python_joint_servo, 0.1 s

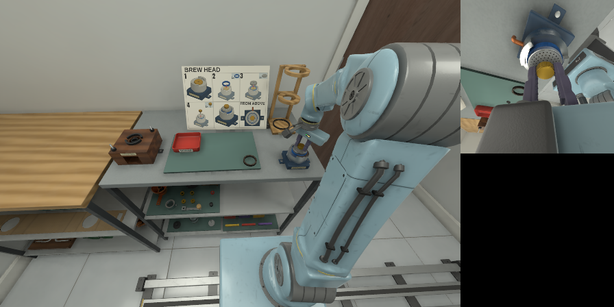R joints 4 11 -13 112 -15 67 16, 449 -109 98, 0 0 -100, -81 -59 0, 24. Torso joints 349. Base. Camera 20 181 516, 68 -3 -73, -4 -100 0
arm.servo_j([0.078, 0.185, -0.225, 1.961, -0.268, 1.174, 0.286])
arm.gripper.move(0.024)
torso.move(0.349)
base.move(0.000, 0.000, 0.000)

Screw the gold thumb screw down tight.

arm.servo_j([0.035, 0.196, -0.293, 1.952, -0.245, 1.173, 0.719])
arm.gripper.move(0.000)
